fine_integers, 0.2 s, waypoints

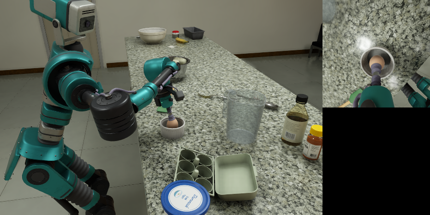R 350 -293 58, 22 -14 -97, -87 -47 -13, 0. Camera 69 -1001 496, 29 84 -46, 94 -34 -2
35033,-29286,5803,26567,-16164,4150,0

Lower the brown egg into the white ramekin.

35033,-29286,5503,26571,-16163,4165,0
